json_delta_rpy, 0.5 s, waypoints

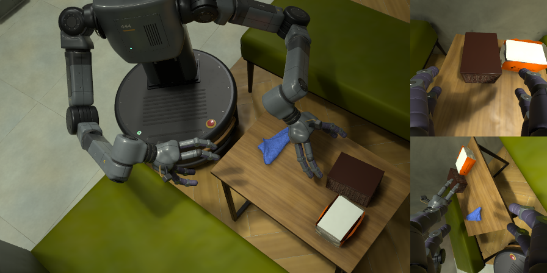R 625 174 709, -2 76 -65, 20 -63 -75, 119, tips 22 -69 176, 22 69 176, -22 69 176, -22 -69 176. L 585 583 606, 42 56 -72, 80 -60 1, 151, tips 22 87 176, 22 -87 176, -22 -87 176, -22 87 176. Camera 1348 350 2077, -52 -10 -85, 5 99 -15

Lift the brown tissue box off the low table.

{"right": {"position": {"x": 0.1, "y": 0.0, "z": -0.2}, "grip": 0.79, "thumb": {"thumb_x": 0.0, "thumb_y": -0.2, "thumb_z": 0.1}, "index": {"index_x": 0.0, "index_y": -0.1, "index_z": -0.1}, "middle": {"middle_x": 0.0, "middle_y": -0.1, "middle_z": -0.1}, "ring": {"ring_x": 0.0, "ring_y": 0.1, "ring_z": -0.1}}, "left": {"position": {"x": 25.7, "y": 23.3, "z": -57.2}, "rotation": {"roll": 0.5, "pitch": 0.3, "yaw": 0.0}, "grip": 0.83, "thumb": {"thumb_x": 0.0, "thumb_y": -13.2, "thumb_z": 0.7}, "index": {"index_x": 0.0, "index_y": 17.7, "index_z": 0.8}, "middle": {"middle_x": 0.0, "middle_y": 17.7, "middle_z": 0.8}, "ring": {"ring_x": 0.0, "ring_y": -17.7, "ring_z": 0.8}}}
